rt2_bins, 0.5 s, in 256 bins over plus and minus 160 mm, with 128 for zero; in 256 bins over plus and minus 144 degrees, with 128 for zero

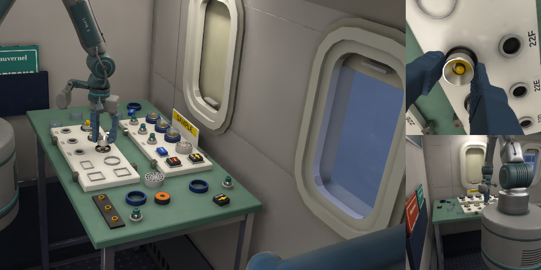R 427 0 62, -3 2 -100, -82 57 3, 38. Base. Camera -18 -1403 755, 47 78 -41, 88 -47 9

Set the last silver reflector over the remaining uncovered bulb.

0 128 128 113 128 128 128 156 128 128 128
